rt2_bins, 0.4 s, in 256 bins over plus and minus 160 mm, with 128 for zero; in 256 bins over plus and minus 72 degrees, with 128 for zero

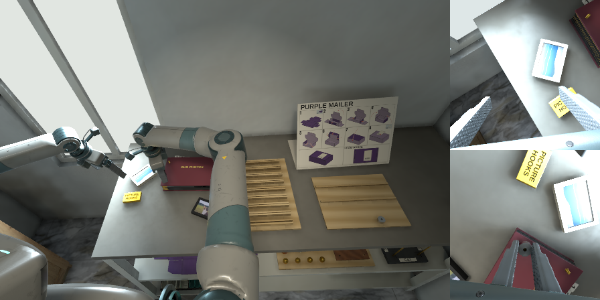R 657 38 65, 0 0 -100, 94 34 0, 24. L 672 263 112, 23 -10 -97, -39 -92 0, 128. Base. Camera 32 -274 907, 67 4 -74, -2 -100 -6

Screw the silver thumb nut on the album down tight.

0 128 128 127 128 128 43 255 128 128 128 128 128 128 0 128 128 128
